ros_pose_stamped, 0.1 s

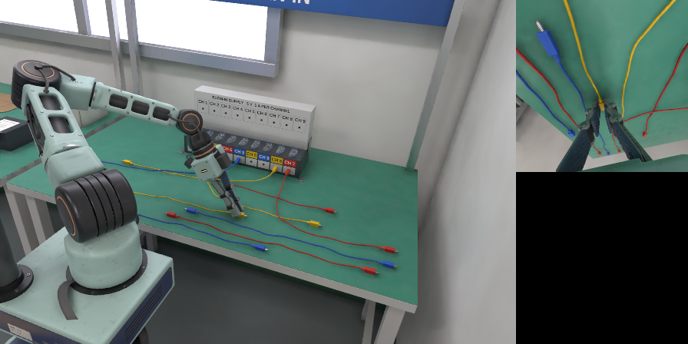R 432 -106 26, 2 -50 -87, 100 5 0, 11. Base. Camera -407 -434 674, 82 26 -50, 34 -94 6
pose: {position: {x: 0.4318, y: -0.1065, z: 0.0259}, orientation: {x: 0.664, y: 0.702, z: -0.179, w: 0.187}}
gripper: {position: 0.0108}
base: {forward: 0.0000, left: 0.0000, turn_left: 0.000}

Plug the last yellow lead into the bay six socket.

pose: {position: {x: 0.4319, y: -0.1045, z: 0.0309}, orientation: {x: 0.659, y: 0.707, z: -0.174, w: 0.191}}
gripper: {position: 0.0000}
